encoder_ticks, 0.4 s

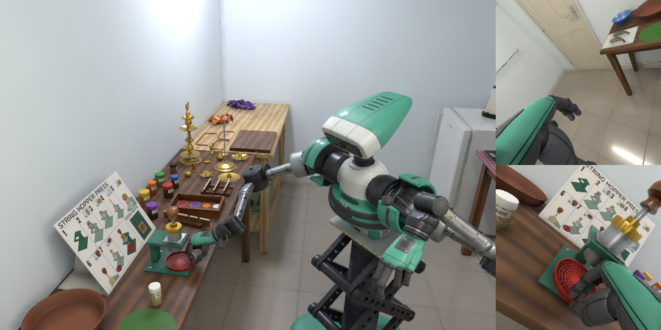R joints 70 43 -74 97 15 -88 94, 623 -248 804, 21 -16 -96, 74 -62 27, 0, tips 14 39 124, 24 52 125, 6 54 125, -10 43 56, -22 42 51. L joints 148 107 -97 129 83 -96 31, 372 416 1072, 1 0 -100, -98 -19 -1, 77, tips 15 -1 124, 24 -93 126, 6 -93 126, -10 -41 66, -21 -40 59. Torso joints 192. Base. Camera 1067 933 1748, -45 -79 -41, -87 50 0
2849,2539,1202,3148,2220,1042,3116,0,14,39,124,24,52,125,6,54,125,-10,43,56,-22,42,51,3727,3267,947,3521,2995,954,2400,77,15,-1,124,24,-93,126,6,-93,126,-10,-41,66,-21,-40,59,192,0,0,2048

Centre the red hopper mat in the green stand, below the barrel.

2861,2539,1185,3142,2227,1048,3124,0,17,49,121,22,46,123,6,49,123,-10,44,55,-21,42,51,3727,3265,947,3520,2996,954,2401,77,15,-1,124,24,-93,125,6,-93,126,-10,-41,66,-22,-39,59,192,0,0,2048
